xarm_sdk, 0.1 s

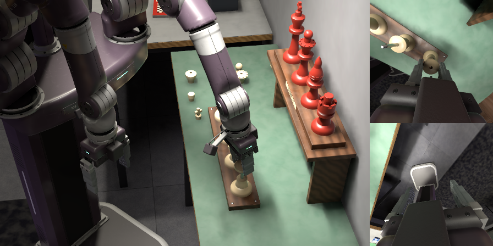R 315 -152 202, 0 0 -100, 0 -100 0, 94. L 495 141 116, 7 16 -98, 93 -38 1, 40. Base. Camera 1049 -726 1163, -49 57 -66, 77 64 -2
right.set_servo_cartesian([315.3, -152.3, 201.7, -180.0, 0.1, 0.0])
right.set_gripper_position(850)
left.set_servo_cartesian([495.2, 140.6, 116.5, 179.5, -10.2, 68.0])
left.set_gripper_position(366)
base.move(0.0, 0.0, 0.0)

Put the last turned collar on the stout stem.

right.set_servo_cartesian([315.3, -152.2, 201.7, -180.0, 0.1, 0.0])
left.set_servo_cartesian([495.2, 140.4, 111.1, 179.6, -10.2, 68.0])
left.set_gripper_position(312)
base.move(0.1, 0.0, 0.0)
